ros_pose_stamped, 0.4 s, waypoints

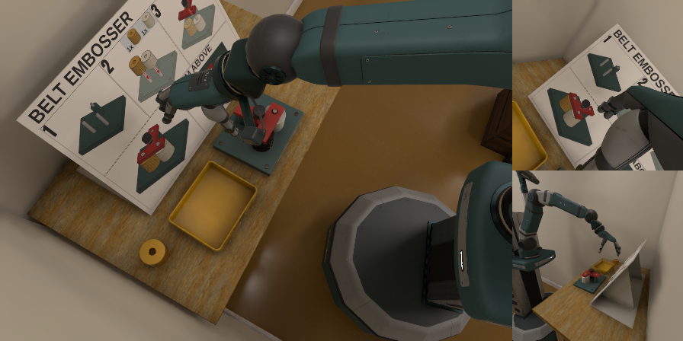R 683 18 176, 0 0 -100, 100 0 0, 96, tips 15 -12 123, 21 106 124, 4 106 125. Camera 541 273 718, 5 -34 -94, -97 -24 3
pose: {position: {x: 0.6834, y: 0.0176, z: 0.1762}, orientation: {x: -0.707, y: -0.708, z: -0.001, w: 0.001}}
gripper: {position: 0.0960}
thumb: {thumb_x: 0.0150, thumb_y: -0.0120, thumb_z: 0.1231}
index: {index_x: 0.0212, index_y: 0.1056, index_z: 0.1243}
middle: {middle_x: 0.0040, middle_y: 0.1063, middle_z: 0.1253}

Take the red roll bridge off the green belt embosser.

pose: {position: {x: 0.6725, y: 0.0060, z: 0.1773}, orientation: {x: -0.671, y: -0.740, z: 0.012, w: -0.047}}
gripper: {position: 0.0782}
thumb: {thumb_x: 0.0150, thumb_y: 0.0000, thumb_z: 0.1241}
index: {index_x: 0.0212, index_y: 0.0911, index_z: 0.1254}
middle: {middle_x: 0.0040, middle_y: 0.0943, middle_z: 0.1253}
